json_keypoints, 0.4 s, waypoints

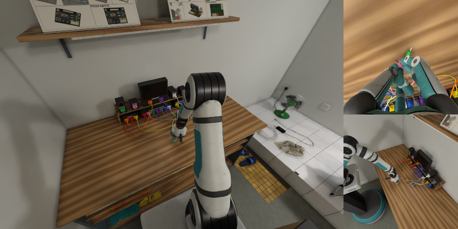R 547 -125 52, 15 5 -99, 94 31 16, 23, tips 0 28 99, 13 -4 147, 9 12 148, -11 11 147, -13 -5 147. Base. Camera 18 152 835, 67 -30 -68, -41 -91 0
{"arm": {"points": [529.2, -130.7, 170.3, 527.1, -131.8, 48.4, 567.2, -118.6, 55.1], "thumb": [0.0, 27.7, 98.9], "index": [13.3, -4.3, 146.8], "middle": [9.3, 11.6, 148.0], "ring": [-10.7, 11.5, 147.4], "little": [-13.3, -4.8, 146.7]}, "base": [0.0, 0.0, 0.000]}

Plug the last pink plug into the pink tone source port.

{"arm": {"points": [527.6, -95.0, 172.8, 532.7, -96.6, 52.2, 558.9, -102.1, 56.4], "thumb": [0.0, 27.4, 99.1], "index": [13.2, -4.2, 146.8], "middle": [0.2, 10.6, 144.9], "ring": [-1.7, 10.9, 144.4], "little": [-13.1, -4.7, 146.6]}, "base": [0.0, -0.3, 0.000]}
